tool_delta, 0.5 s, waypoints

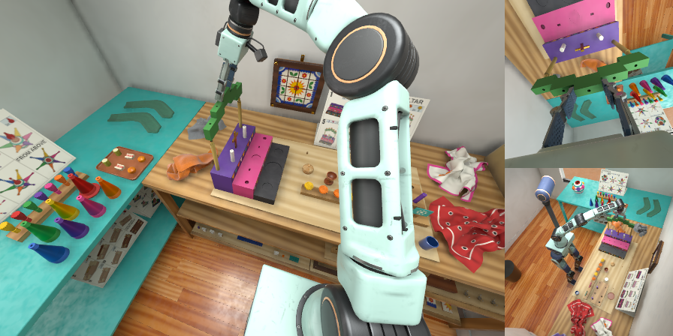R -94 351 606, -33 94 10, -30 0 -95, 59. Base. Camera 751, 0 79 62, 100 0 0

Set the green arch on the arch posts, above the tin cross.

R502500506500500500490 B500500500
